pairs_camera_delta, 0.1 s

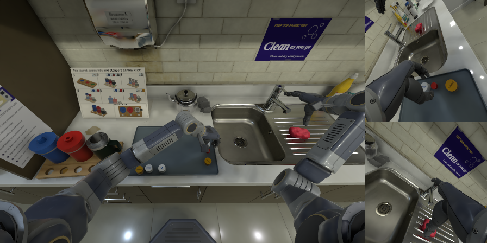R 483 -41 603, 0 49 87, -1 -87 49, 96, tips -12 -11 117, 26 138 102, 4 140 113, -16 134 108, -36 121 88. L 127 120 671, 0 66 76, -94 26 -23, 41, tips 15 -19 124, 24 -75 126, 6 -74 125, -10 -40 66, -22 -39 60. Base. Head 0 49. Camera 651, 0 -66 -75

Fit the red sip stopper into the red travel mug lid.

R: position x=+0 y=+0 z=+0 index index_x=+0 index_y=+1 index_z=-1 middle middle_x=-1 middle_y=+0 middle_z=+0 ring ring_x=+0 ring_y=-1 ring_z=+0 little little_x=+0 little_y=+0 little_z=+0 | L: position x=-1 y=+13 z=+16 grip=-1 thumb thumb_x=+0 thumb_y=+0 thumb_z=+0 middle middle_x=+0 middle_y=+0 middle_z=+0 ring ring_x=+0 ring_y=+0 ring_z=+0 little little_x=+0 little_y=+0 little_z=+0 | base forward=+0 left=+0 turn_left=+0.0
